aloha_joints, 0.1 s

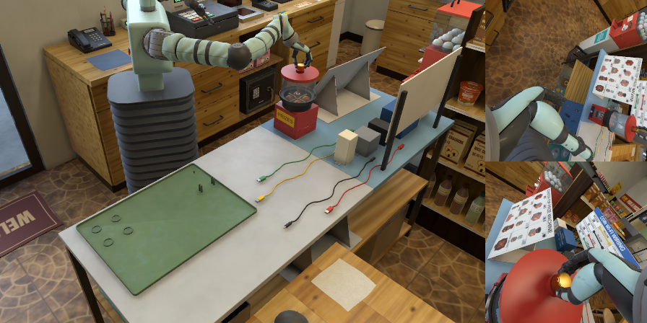R joints 78 57 -61 88 86 -93 89, 601 -231 319, 0 0 -100, 98 -22 0, 20, tips 7 23 104, 21 53 105, 6 58 105. L joints -38 71 50 138 132 -67 136, 300 302 373, 36 -93 -8, -39 -23 89, 81, tips 13 10 103, 18 -89 104, 3 -90 105. Torso joints 344. Base. Camera -17 -1743 1063, 19 77 -62, 97 -23 1
[-0.664, 1.240, 0.869, 2.402, 2.309, -1.177, 2.374, 1.00, 0.013, 0.010, 0.103, 0.018, -0.089, 0.104, 0.003, -0.090, 0.105, 1.361, 0.999, -1.071, 1.542, 1.503, -1.620, 1.559, 0.24, 0.007, 0.023, 0.104, 0.021, 0.053, 0.105, 0.006, 0.058, 0.105, 0.344, 0.000, 0.000, 0.000]

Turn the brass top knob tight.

[-0.667, 1.237, 0.873, 2.408, 2.308, -1.178, 2.377, 1.00, 0.013, 0.010, 0.103, 0.018, -0.089, 0.104, 0.003, -0.089, 0.105, 1.419, 0.961, -1.135, 1.517, 1.540, -1.787, 1.868, 0.06, 0.019, 0.051, 0.093, 0.018, 0.041, 0.100, 0.005, 0.042, 0.099, 0.344, 0.000, 0.000, -0.001]
